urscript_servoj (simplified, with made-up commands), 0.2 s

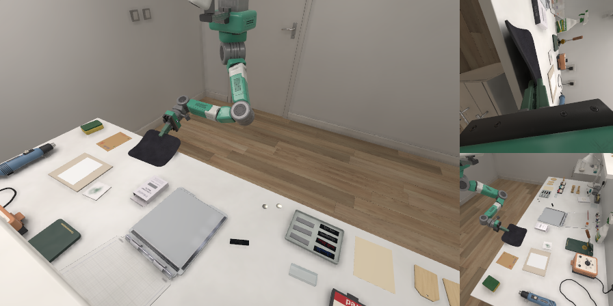R joints -47 58 121 128 22 -94 -3, 456 -141 801, 93 6 -35, 35 2 94, 3. Torso joints 41. Base. Camera 1056 585 1422, -67 -37 -64, -50 87 2
servoj([-0.8117, 1.0193, 2.1043, 2.2345, 0.3871, -1.6363, -0.0454])
rq_move(248)
set_torso([0.041])
set_base([0.000, 0.000, 0.0000])

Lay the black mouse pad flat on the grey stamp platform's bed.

servoj([-0.7904, 1.0730, 1.9866, 2.2861, 0.3151, -1.6612, 0.0165])
rq_move(254)
